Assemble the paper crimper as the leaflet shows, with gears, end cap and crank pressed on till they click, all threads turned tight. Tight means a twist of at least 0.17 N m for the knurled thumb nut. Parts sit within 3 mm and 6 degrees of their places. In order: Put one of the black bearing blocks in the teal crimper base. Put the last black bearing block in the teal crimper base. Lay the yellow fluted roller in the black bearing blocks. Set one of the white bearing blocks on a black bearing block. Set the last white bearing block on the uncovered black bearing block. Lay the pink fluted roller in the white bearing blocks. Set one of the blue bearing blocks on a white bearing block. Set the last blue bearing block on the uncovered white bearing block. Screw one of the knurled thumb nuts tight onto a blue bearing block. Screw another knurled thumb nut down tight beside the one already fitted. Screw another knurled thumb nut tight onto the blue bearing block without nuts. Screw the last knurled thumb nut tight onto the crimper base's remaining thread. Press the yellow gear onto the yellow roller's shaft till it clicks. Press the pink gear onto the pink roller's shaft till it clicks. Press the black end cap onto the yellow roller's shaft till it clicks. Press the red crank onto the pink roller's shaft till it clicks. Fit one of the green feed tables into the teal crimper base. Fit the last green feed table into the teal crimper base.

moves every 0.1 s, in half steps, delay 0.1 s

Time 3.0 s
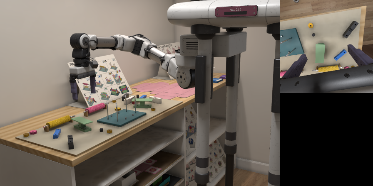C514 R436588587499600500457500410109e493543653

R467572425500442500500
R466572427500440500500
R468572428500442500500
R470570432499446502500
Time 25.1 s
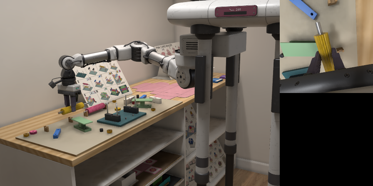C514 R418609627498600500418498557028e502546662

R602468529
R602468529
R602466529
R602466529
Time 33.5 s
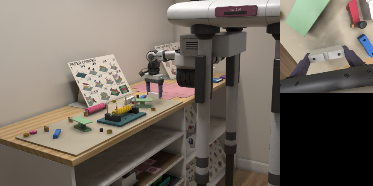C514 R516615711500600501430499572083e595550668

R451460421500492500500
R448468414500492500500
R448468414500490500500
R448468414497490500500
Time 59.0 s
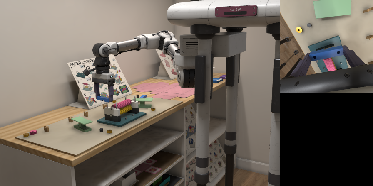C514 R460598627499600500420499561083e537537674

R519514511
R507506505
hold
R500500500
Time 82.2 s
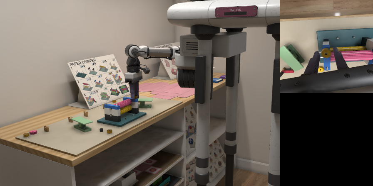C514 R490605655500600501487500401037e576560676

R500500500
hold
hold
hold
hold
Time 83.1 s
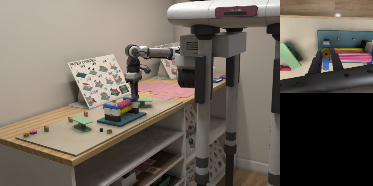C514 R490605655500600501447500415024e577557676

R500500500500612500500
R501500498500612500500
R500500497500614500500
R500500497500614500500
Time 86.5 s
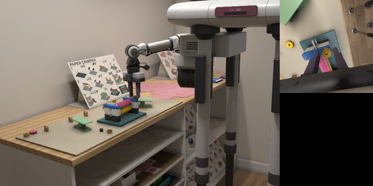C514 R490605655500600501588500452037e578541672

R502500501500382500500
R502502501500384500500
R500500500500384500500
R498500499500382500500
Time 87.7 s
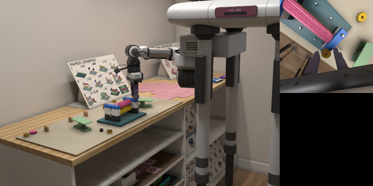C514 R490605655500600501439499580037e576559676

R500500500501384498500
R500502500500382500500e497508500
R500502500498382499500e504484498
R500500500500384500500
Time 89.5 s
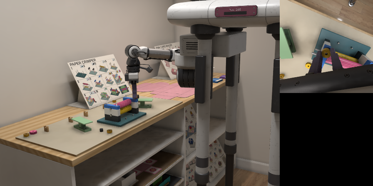C514 R490605655500600501496501400022e576562677

R500500500500612500500
R500500500500612500500
R500500500500612500500
R500500500500614500500
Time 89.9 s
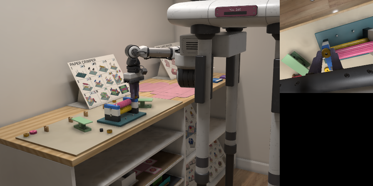C514 R490605655500600501418500443022e577556676

R500500500500614500500
R500500500500612500500
R500500500500612500500
R500500500500612500500
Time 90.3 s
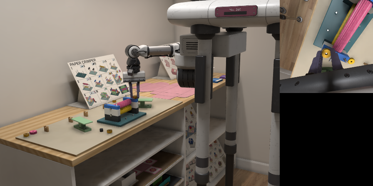C514 R490605655500600500403500523022e578550675

R498500499500612500500
R498500499501614498500
R500500500501614498500
R500500500502612501500
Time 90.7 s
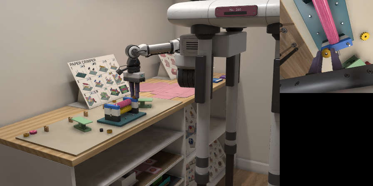C514 R490605655500600501444500583022e578542673

R500500500502612501500
R498500499500612500500e498494499
R498502499500614500500e499502502
R500502500500614500500e500494497
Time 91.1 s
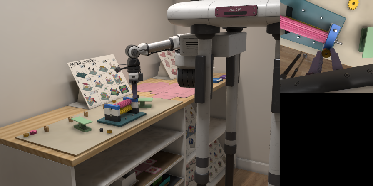C514 R490605655500600501523499597022e578538671

R500502500500612500500e500502500
R500502500501612498500e500498500
R500502500501612498500e498508503
R500502500501612498500e500504503
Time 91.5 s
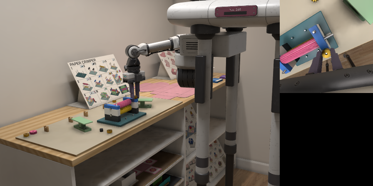C514 R490605655500600500588500548022e578538671

R500502500501614498500e498492499
R500502500501614498500e499500502
R500502500501612498500
R500502500500608500515e499478492
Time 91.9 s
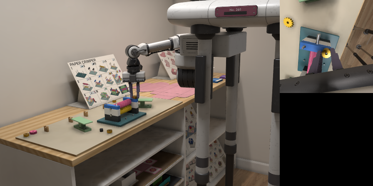C514 R490605655500600501594500467022e578537671

R500502500500590500500
R500502500501564498500
R500502500501534498500
hold
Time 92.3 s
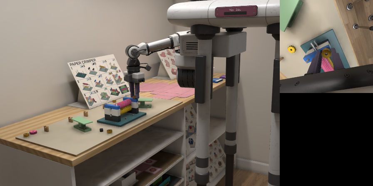C514 R490606655500600501559501419037e577532669

hold
hold
hold
R500498500500452500500
R502498501500404500500
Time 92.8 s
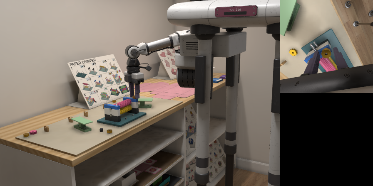C514 R490605655500600501562501421037e577534670

R500500500500384500500e504548518
R500500500500384500500
R500500500498384499500
R500500503500384500500
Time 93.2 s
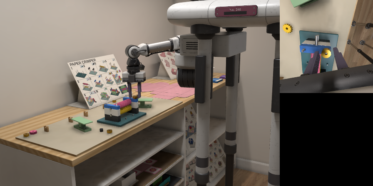C514 R490605655500600501600500505037e578543673

R500500500500384500500
R500500500500384500500
R500500500500382500500
R500500500500382500500e497536508
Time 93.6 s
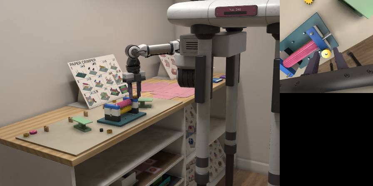C514 R490605655500600501569499572037e578550675

R500500500500384500500
R500500500500384500500
R500500500500384500500
R498500499500382500500
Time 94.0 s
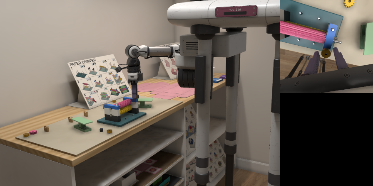C514 R490605655500600501490499599037e577557676

R500500500500382500500
R500500500500384500500e497506500
R500500500500384500500e501490498
R500500500500384500500
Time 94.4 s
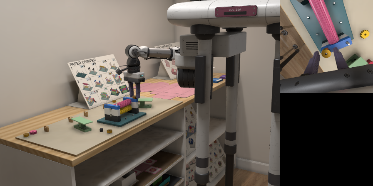C514 R490605655500600501418499557037e577558676

R500500500500384500500
R500500500500384500500e498496499
R500500500501382498500e498486499
R502500501501382498500
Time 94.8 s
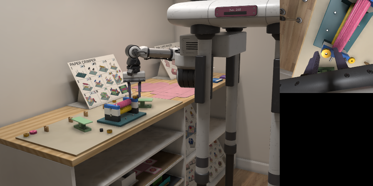C514 R490605655499600501403500474037e577559676

R500502500498384499500e500514503
R500502500498384499463e501488498
R500500500500384500500
R500498500500392500500
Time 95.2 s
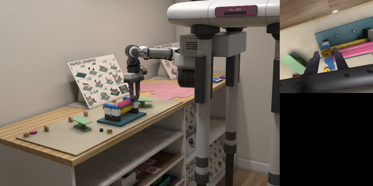C514 R490605655500600501458501409037e577559676

R500500500500432500500
R500500500500474500500
hold
hold
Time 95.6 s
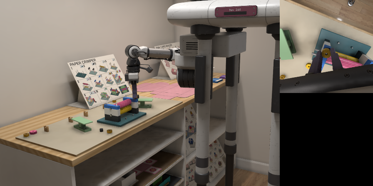C514 R490605655500600500498500400022e576561677

hold
hold
R500500500500546500500
R500500500500594500500
R500500500500612500500
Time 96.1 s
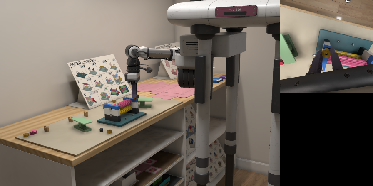C514 R490605655500600500465500406022e577559676

R500500500500612500500
R500500500500612500500
R500500500500612500500
R500500500500614500500
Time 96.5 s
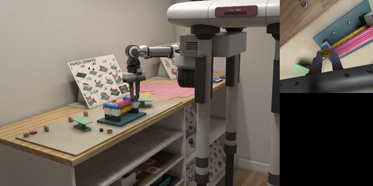C514 R490605655500600500404500473022e578553675

R500500500501614498500
R500500500501612498500
R500500500500612500500
R500500500500612500500
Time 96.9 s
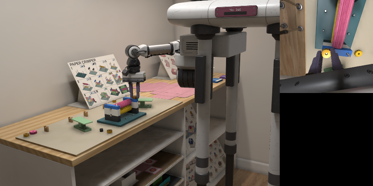C514 R490605655500600501415499553022e578546674

R500500500500612500500
R500500500500614500500
R500500500500614500500e499476492
R500500500501612498500e498492499
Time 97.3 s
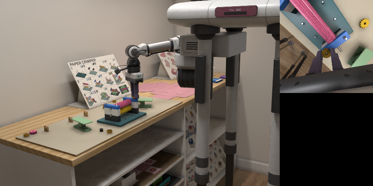C514 R490605655500600501473499596022e578539672

R500500500501612498500
R500500500500612500500e500500500
R500500500500614500500e502504501
R500500500500614500500e500494497
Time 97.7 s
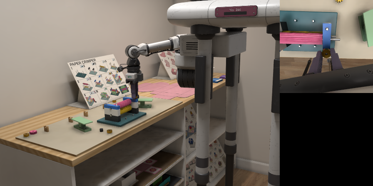C514 R490605655500600501553500585022e578539671

R500500500500612500500e497502500
R500500500501612498500e502498501
R500500500501612498500e499508504
R500500500501614498500e499502502
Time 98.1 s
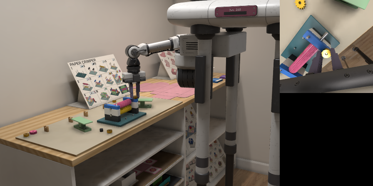C514 R490605655500600500598500517022e578539672

R500500500501614498500e500490497
R500500500501612498500e499500502
R500500500501608498515
R500500500500588500500
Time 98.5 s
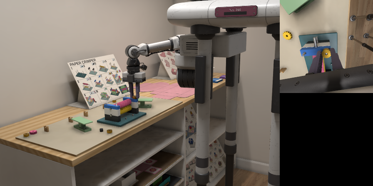C514 R490605655500600501579500439022e578538671

R500500500500564500500e500482493
R500500500500534500500
hold
hold
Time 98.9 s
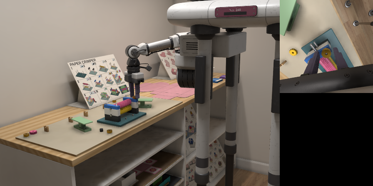C514 R490605655500600500558501418037e578535670

hold
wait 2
R500500500500452500500
R500500500500404500500
R500500500500384500500
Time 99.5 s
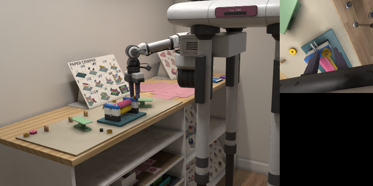C514 R490605655500600501576500435037e578539671

R500500500500384500500
R500500500500384500500e498542513
R500500500500384500500
R500500500500382500500
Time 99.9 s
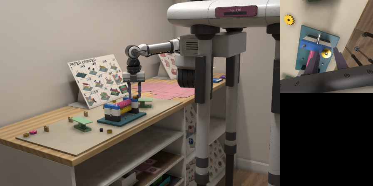C514 R490605655500600500597500525037e578547674

R500502500500382500500
R500502500500384500500
R500500500500384500500
R500500500500382500500
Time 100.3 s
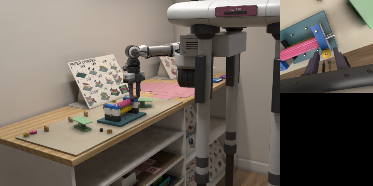C514 R490606655500600501543499590037e577553675

R500500500500382500500e494534505
R500500500500384500500
R499500502500384500500
R500500500500382500500e499510502
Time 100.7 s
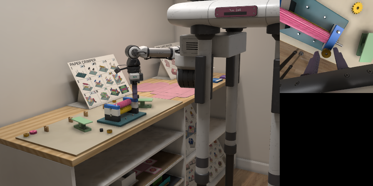C514 R490605655500600501469499595037e576560676

R500500500500382500500e501490498
R500500500500384500500
R500500500500384500500
R500500500500384500500e498496499
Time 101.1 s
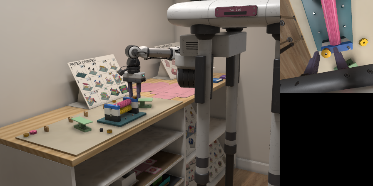C514 R490605655500600501407499537037e576561677

R500500500500384500500e502480497
R500500500500382500500
R500500500498382499500
R500500500500384500500e498494499
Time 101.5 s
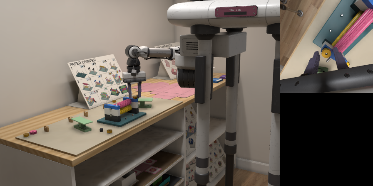C514 R490605655499600501412500453037e576561677

R500500500500384500463e501486498
R501500498501382498500
R500500500500390500500
R500500500500432500500
